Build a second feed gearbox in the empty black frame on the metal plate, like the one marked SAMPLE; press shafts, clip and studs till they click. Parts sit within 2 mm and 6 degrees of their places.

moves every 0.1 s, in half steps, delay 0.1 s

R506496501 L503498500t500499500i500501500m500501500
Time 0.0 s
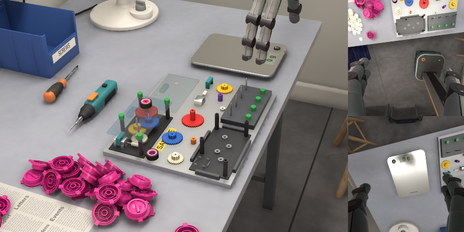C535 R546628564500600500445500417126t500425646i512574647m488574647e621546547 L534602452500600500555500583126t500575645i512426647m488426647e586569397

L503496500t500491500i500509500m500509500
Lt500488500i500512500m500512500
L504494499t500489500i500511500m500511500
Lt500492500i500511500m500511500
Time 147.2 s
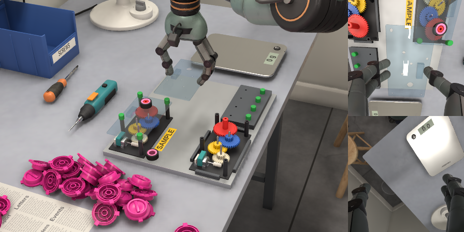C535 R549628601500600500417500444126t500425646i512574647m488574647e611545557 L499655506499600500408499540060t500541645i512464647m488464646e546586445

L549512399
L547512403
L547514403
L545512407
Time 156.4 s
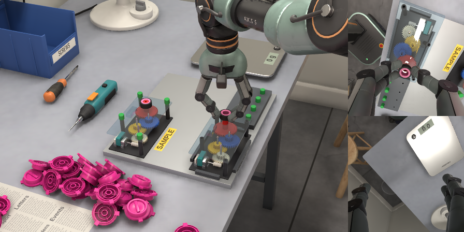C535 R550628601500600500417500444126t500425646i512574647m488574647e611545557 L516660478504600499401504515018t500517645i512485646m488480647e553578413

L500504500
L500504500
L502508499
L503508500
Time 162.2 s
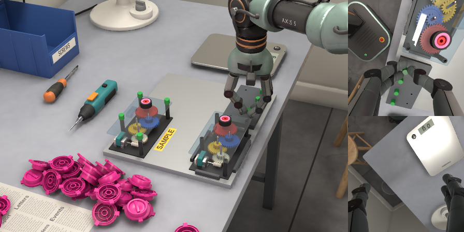C535 R550628601500600500417500444126t500425646i512574647m488574647e611545557 L530666492501600500401501514002t500511646i512495646m488489647e572587428

L476452423
L468476407500496500500
L464492397
L464498395498496501500
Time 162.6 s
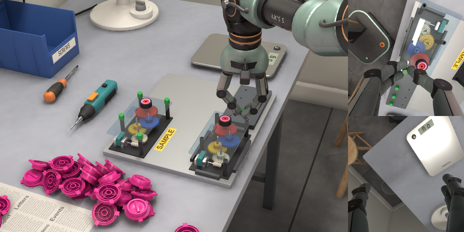C535 R550628601500600500417500444126t500425646i512574647m488574647e611545557 L524658476500600500401500512002t500511646i512495646m488489647e562579411

L466502398498496501500
L468506404
L476508423501498502500
L483510448
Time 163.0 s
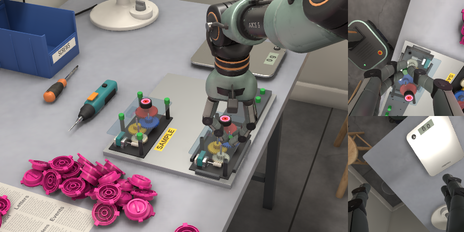C535 R550628601500600500417500444126t500425646i512574647m488574647e611545557 L517659456500600499401500510002t500511646i512495646m488489647e547562395

L491508472500498500500
hold
L502498499
hold
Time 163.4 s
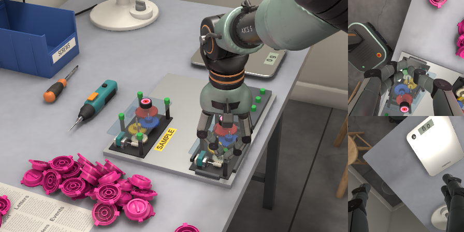C535 R550628601500600500417500444126t500425646i512574647m488574647e612545557 L515661451500600499400500509002t500511646i512495646m488489647e543556392

hold
L502500499
L502500499502500499500
L503504500
L503506500
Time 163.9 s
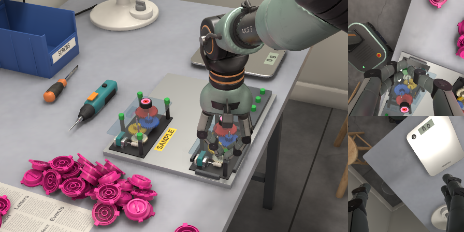C535 R550628601500600500417500444126t500425646i512574647m488574647e612545557 L515661451500600500400500509002t500511646i512495646m488489647e543556392

L503508500
L502508499
hold
hold
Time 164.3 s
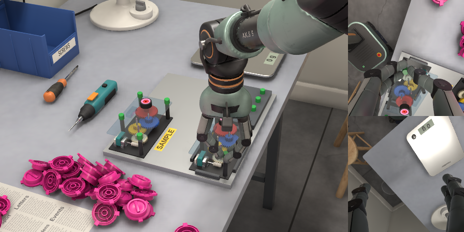C535 R550628601500600500417500444126t500425646i512574647m488574647e612545557 L515663451501600500400501509002t500511646i512495646m488489647e545558393

L503498500
hold
Lt500497499m500504499
Lt500499500m500501500
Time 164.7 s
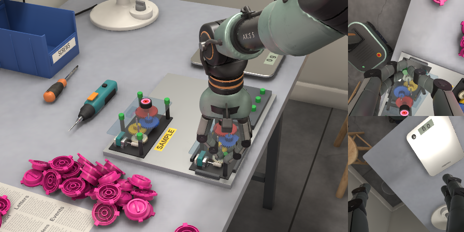C535 R550628601500600500417500444126t500425646i512574647m488574647e612545557 L515663451501600500400501509002t500511646i512495646m488489647e545559393

Lt500501500i500499500m500499500
Lt500502500i500497500m500498500
Lt500504499i500496500m500497499
Lt500504499i500495500m500496499
